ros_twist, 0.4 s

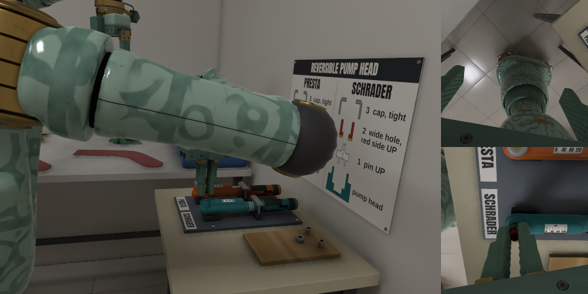R 463 -152 77, 0 0 -100, 94 -35 0, 11. L 439 174 320, 0 0 -100, 0 -100 0, 110. Base. Camera -16 -592 330, 74 63 -24, 65 -75 6

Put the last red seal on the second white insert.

right_twist: {linear: {x: 0.001, y: -0.001, z: -0.010}, angular: {x: 0.00, y: 0.00, z: 0.00}}
right_gripper: {position: 0.000}
left_twist: {linear: {x: 0.000, y: 0.000, z: 0.000}, angular: {x: 0.00, y: 0.00, z: 0.00}}
left_gripper: {position: 0.110}
cmd_vel: {linear: {x: 0.000, y: 0.000}, angular: {z: 0.000}}
